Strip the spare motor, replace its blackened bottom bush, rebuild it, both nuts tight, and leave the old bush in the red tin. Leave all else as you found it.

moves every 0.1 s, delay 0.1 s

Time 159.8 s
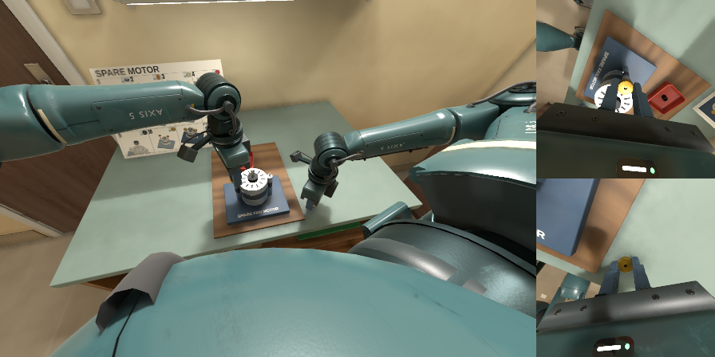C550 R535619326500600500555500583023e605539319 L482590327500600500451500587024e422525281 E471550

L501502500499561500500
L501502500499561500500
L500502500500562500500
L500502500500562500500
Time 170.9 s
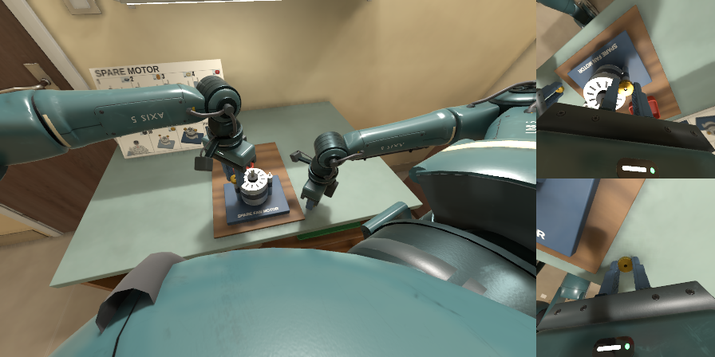C550 R535618326500600500555500583023e605539319 L482591327500600500416500555023e422526282 E471550

L500501500499562500500
L500501500500562500500
L500501500500562500500
L500501500500562500500
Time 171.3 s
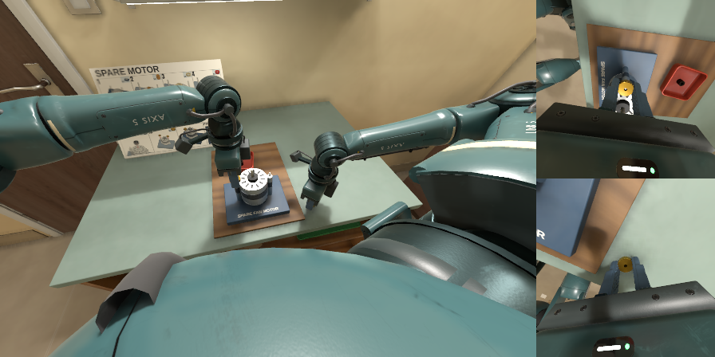C550 R535618326500600500555500583023e605539319 L482591327500600500501500600023e421529282 E471550

L500501500500562500500
L500501500499562500500
L500501500499562500500
L500501500499562500500
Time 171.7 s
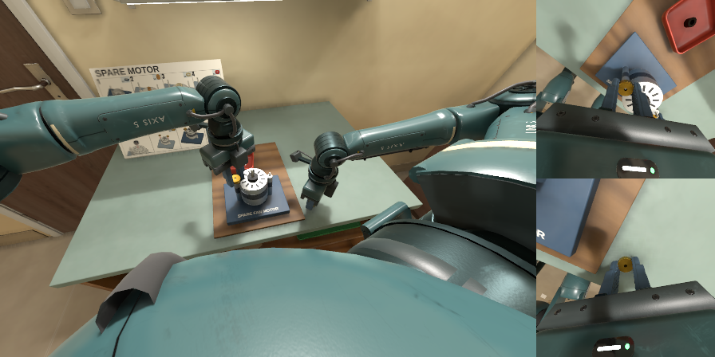C550 R535618326500600500555500583023e605539319 L482591327500600500578500562023e421530282 E471550

L500501500500562500500
L500501499500562500500
L500502499500562500500
L500502499500554501510
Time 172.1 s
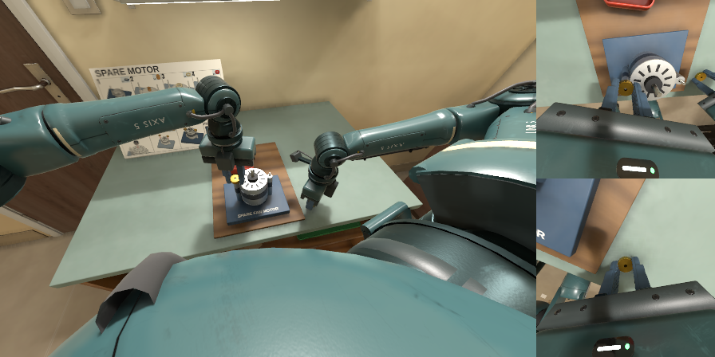C550 R535618326500600500555500583023e605539319 L482591327501600500599499489023e421532282 E471550

L500502500500513501509
L500501500500467500500
L500501500500443500500
L500501501500438500500e501494500
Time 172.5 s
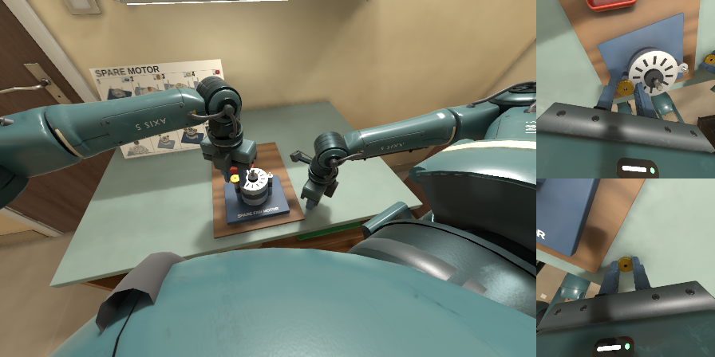C550 R535618326500600500555500583023e605539319 L482591327500600500598500478032e421532282 E471550

L500501502501438500500
L499501501501437500500
L499501501500437500500
L499501501500438500500
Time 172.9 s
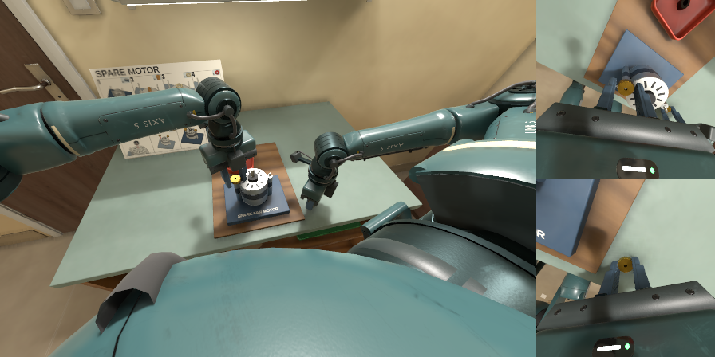C550 R535619326500600500555500583023e605539319 L482592327501600500578499562032e421531282 E471550

L500500501500438501500
L500501500500438501500
L500501500500438500500
L499501500501438500500
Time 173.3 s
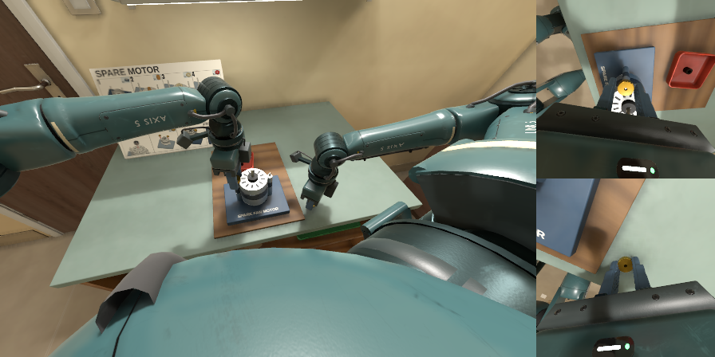C550 R535619326500600500555500583023e605539319 L482592327500600500501500600032e421529282 E471550

L499500500500438500500
L501500500500438500500
L504499502501438499500e503491500
L506499505503437499500
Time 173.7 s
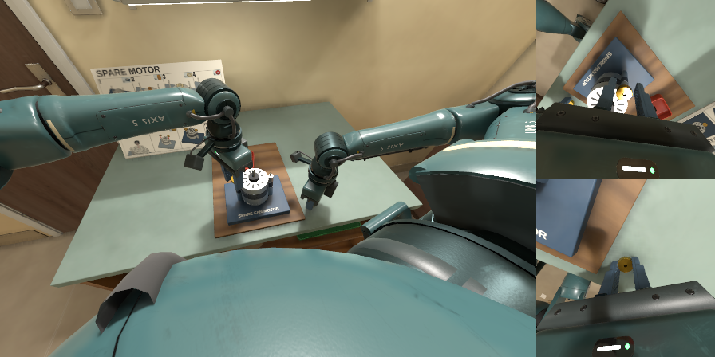C550 R535618326500600500555500583023e606539319 L481592326499600498423500564032e422528282 E471550

L506499509503437499500
L505499510503437499500
L502499508503436500500
L500499507503436500500
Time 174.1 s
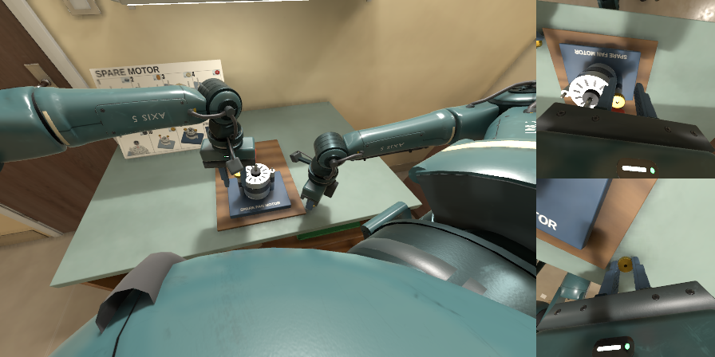C550 R535619326500600500555500583023e605539319 L482592325500600498402499481032e422525282 E471550

L499499508503436500500
L497498508502436500500
L499499504501437500500
L496499507502436501500
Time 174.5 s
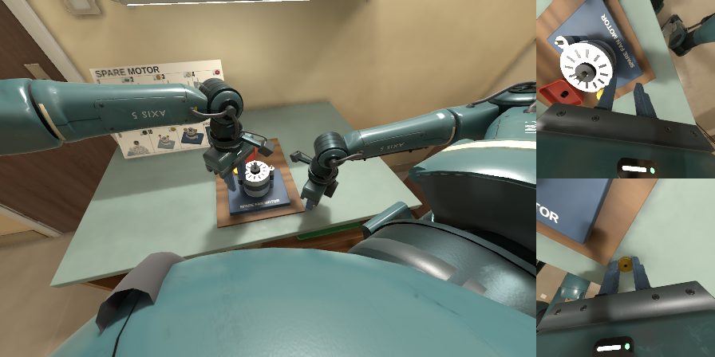C550 R535619326500600500555500583023e605539319 L483592325501600498453499412031e423522282 E471550

L495499509502436502500
L497499508502441501500
L498499508502462500500
L495499508502484500500
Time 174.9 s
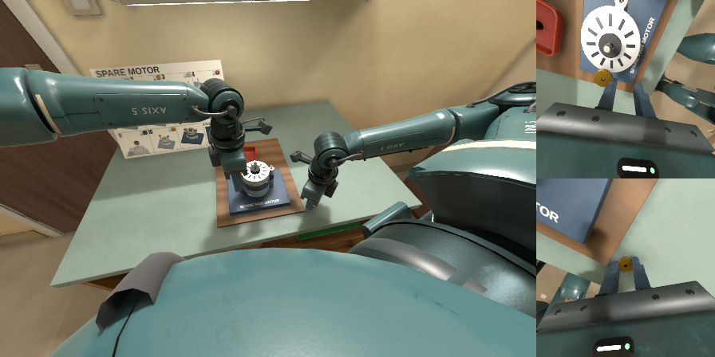C550 R535619326500600500555500583023e605539319 L482592325500600498535498406030e424519282 E471550

L498499508502497500500
hold
L504499502502504500485
L504499502501524499500
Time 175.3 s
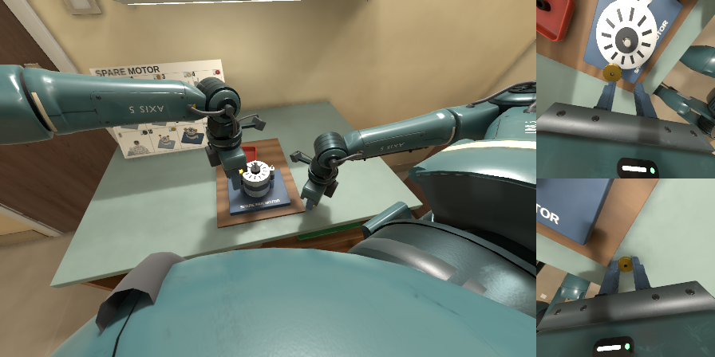C550 R535619326500600500555500583023e605539319 L481592327499600499541499409032e424518281 E471550

L505499501500547499500
L506499501500560499500
L504499502501564499500
L502500501500564499500
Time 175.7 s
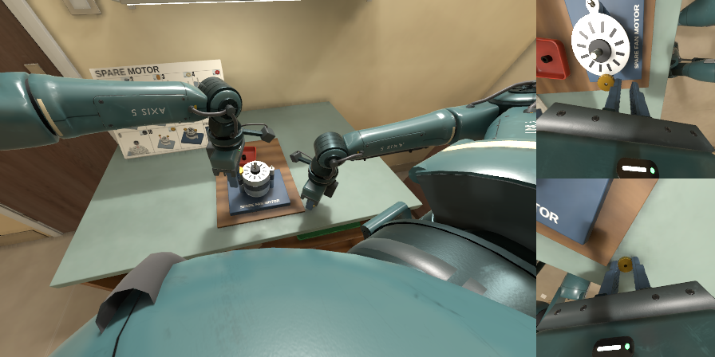C550 R535619326500600500555500583023e605539319 L481592327499600499489499401016e424520281 E471550

L501500501500563499500
L503500501500563499500
L502500502500563499500
L501500500500563500500
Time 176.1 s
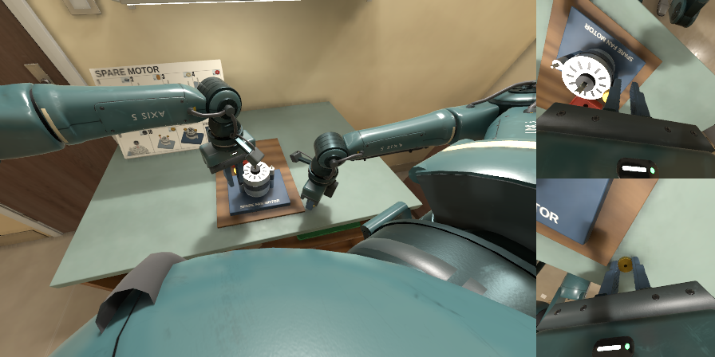C550 R535619326500600500555500583023e605539319 L482592327500600500410500456017e422524282 E471550

L500500500500562500500
L500500499500563500500
L500500500500562500500
L500501500500562500500
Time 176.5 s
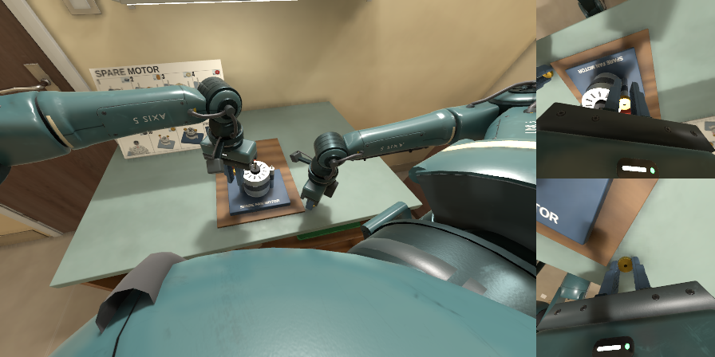C550 R535619326500600500555500583023e605539319 L482592327500600500410500543017e422527282 E471550

L500501500500562500500
L500500500499562500500
L500500500499562500500
L502500501500562499500
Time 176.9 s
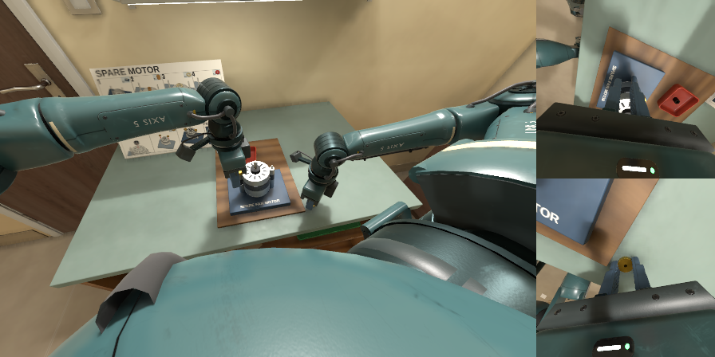C550 R535619326500600500555500583023e605539319 L481592327499600500477500597016e421529282 E471550

L502500502500562499500
L501500501500562500500
L501500500500562500500
L503500501500563499500
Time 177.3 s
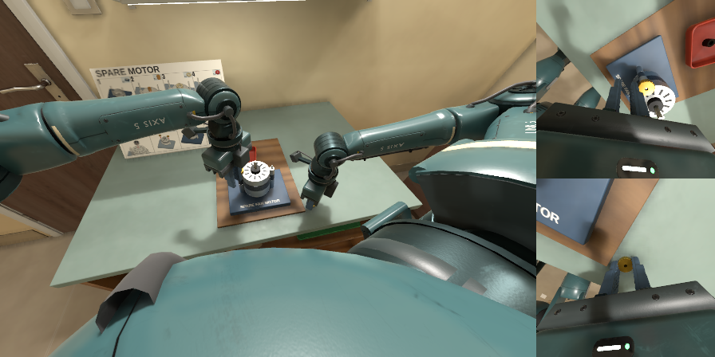C550 R535619326500600500555500583023e605539319 L481592327500600500552500586016e421531282 E471550

L502500502500563500500
L500501501500562500500
L500500500499562500500
L500500500499562500500
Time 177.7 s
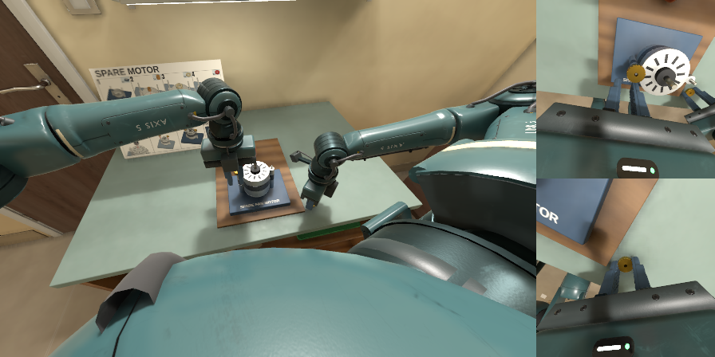C550 R535619326500600500555500583023e605539319 L482592327500600500600500502017e421532282 E471550

L500500500500556500516
L499500500500517500500
L499500499500471500500
L500500500500445500500
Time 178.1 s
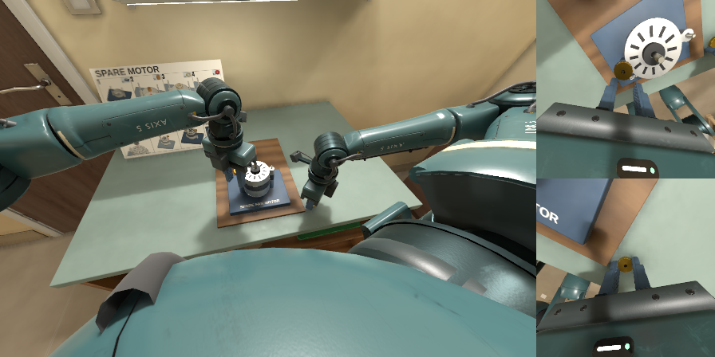C550 R535619326500600500555500583023e605539319 L482592327500600500587500450028e421533282 E471550

L500500500500438500500e501493500
L500500500500438500500
L500499501501438501500
L498499505502437501500
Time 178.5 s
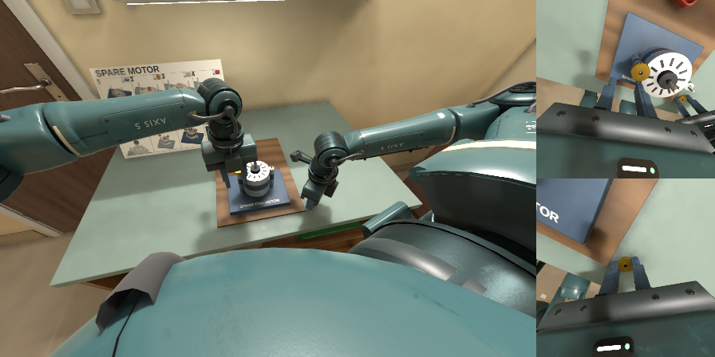C550 R535618326500600500555500583023e605539319 L482592326500600499592500540032e421531282 E471550

L497499507502436501500
L499500503501437500500
L496500507502436501500
L494500509502436501500
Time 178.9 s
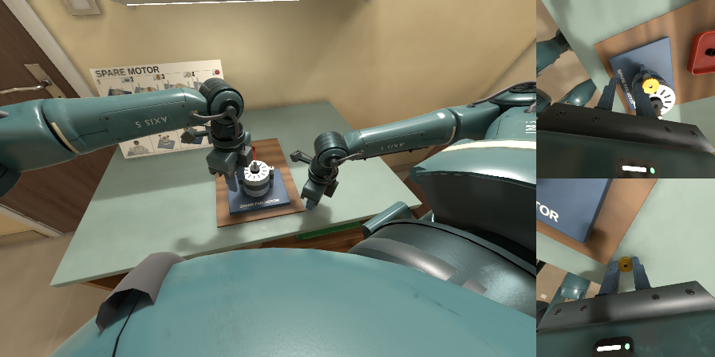C550 R535618326500600501555500583023e605539319 L483592325500600498527502596031e421529283 E471550

L496500508502436501500
L496500508503437501500
L497499508503437501500
L500499504502438500500
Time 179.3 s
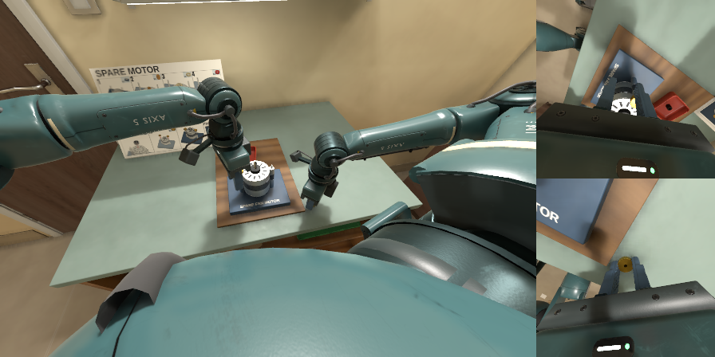C550 R535618326500600500555500583023e605539319 L482592327500600500440500580033e422528282 E471550

L501499500501438500500
L500500499500438500500
L500500500500438500500
L500500500501438500500
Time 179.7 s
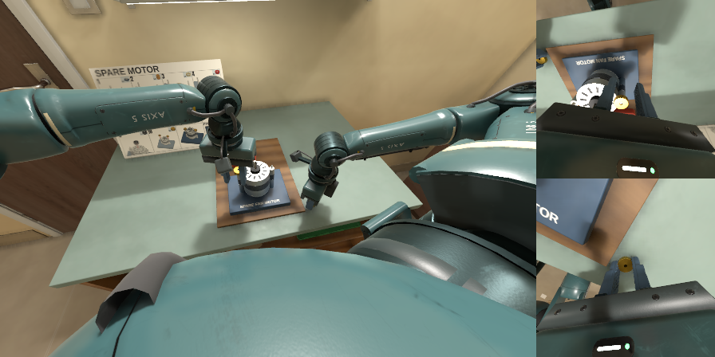C550 R535618326500600500555500583023e605539319 L482592327500600500400500504033e422526282 E471550

L500499500501439500500e502489499
L500500500500439500500
L501499500500438500500
L498499502500437500500
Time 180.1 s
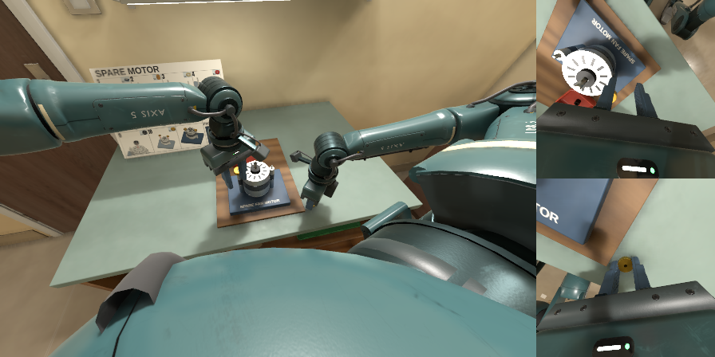C550 R535619326500600500555500583023e605539319 L483592326500600499434500425033e423522282 E471550

L494499504501437501500
L490499506501436502500
L492499508501442501469
L497499506501482501500
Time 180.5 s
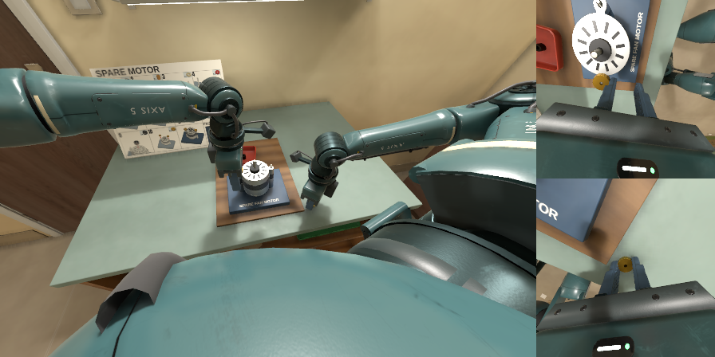C550 R535618326500600500555500583023e605539319 L482592326500600498516498401031e424519281 E471550

L497499506502528500500
L499500502501555499500
L499500500500561500500
L500500500500562501500
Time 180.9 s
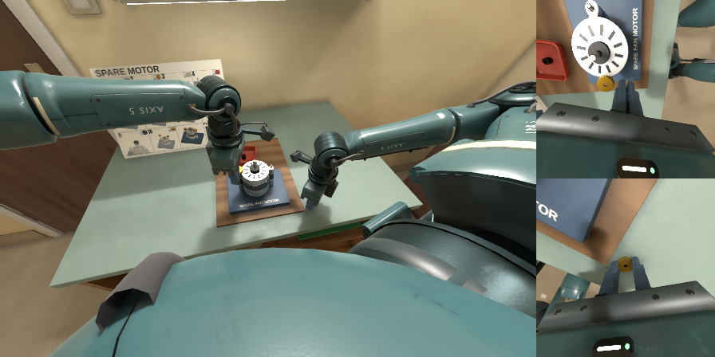C550 R535618326500600500555500583023e605539319 L482591327501600500478500403000e424520281 E471550

L500501500500563500500
L500501500500562500500
L500500500500562500500
L500500500500562500500
